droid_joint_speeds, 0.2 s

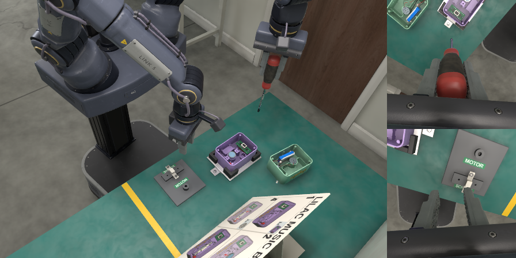R joints -11 40 2 106 -32 42 24, 447 -124 933, 1 0 -100, 23 -97 0, 32. L joints -17 38 5 72 -22 78 -42, 535 96 1111, 0 0 -100, -93 -36 0, 29. Torso joints 578. Base. Camera 769 -506 1624, -39 49 -78, 75 66 4

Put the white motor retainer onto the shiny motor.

[0.07, 0.13, -0.39, 0.35, -0.05, -0.60, 0.99, 0.71, 0.00, 0.01, 0.00, 0.00, 0.00, -0.01, 0.00, 1.00, 0.002, 0.000, 0.000, 0.00]
